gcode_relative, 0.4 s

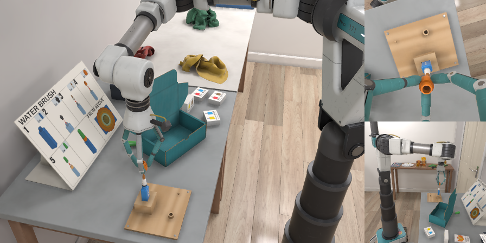R 522 -128 173, 0 1 -100, 96 27 0, 17, tips 0 -13 199, 14 8 199, -12 9 199. Base. Camera 601 629 893, -20 -78 -60, -97 25 0

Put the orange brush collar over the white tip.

G91 G1 X0.3 Y1.0 Z-1.8 A0.1 B0.2 C0.7 S2.2
M100 (index) -1.4 0.5 0.6
